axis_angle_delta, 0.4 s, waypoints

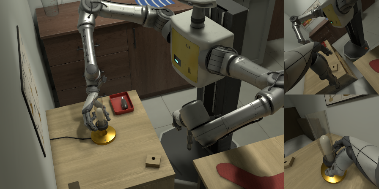R 608 33 81, -21 67 -71, 96 29 -1, 68, tips 12 9 134, 26 93 135, 7 93 135, -11 43 71. L 431 437 264, 0 0 -100, 28 96 0, 104, tips 9 10 133, 25 -108 136, 7 -112 135, -11 -44 71. Base. Camera 985 1161 1228, -36 -68 -64, -86 50 -5

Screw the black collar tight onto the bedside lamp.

right position: 0.5 0.2 0.2; rotation: 0.01 0.00 1.00 45.8; gripper: 6.6; thumb: 0.0 0.2 0.0; index: 0.0 -0.2 0.0; middle: 0.0 -0.2 0.0; ring: 0.0 0.0 0.0
left position: 0.0 0.3 -0.1; rotation: -0.77 0.52 0.36 0.1; thumb: 0.0 -0.1 0.0; index: 0.0 -0.4 -0.2; middle: 0.0 0.0 0.0; ring: 0.0 0.0 0.0
base: 0.0 0.0 0.0
